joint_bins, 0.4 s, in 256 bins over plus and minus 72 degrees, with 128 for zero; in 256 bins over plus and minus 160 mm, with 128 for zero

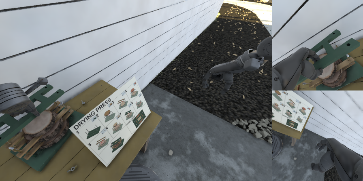R joints 86 79 -72 108 96 -79 -6, 395 -365 339, -17 -12 -98, 80 56 -21, 54, tips 15 12 124, 24 81 126, 6 81 126, -10 40 66, -21 39 60. L joints 86 87 -94 128 45 -95 106, 351 465 251, 5 6 -100, -45 -89 -7, 24, tips 15 -27 124, 23 -66 126, 6 -66 125, -10 -43 56, -22 -42 51. Torso joints 394. Base. Camera 66 1 686, 68 -3 -73, -4 -100 0

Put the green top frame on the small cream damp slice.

128 128 128 128 128 128 128 143 128 128 128 128 128 128 128 128 128 128 128 128 128 128 128 128 129 128 128 128 128 128 24 128 128 128 128 128 128 128 128 128 128 128 128 128 128 128 128 123 131 130
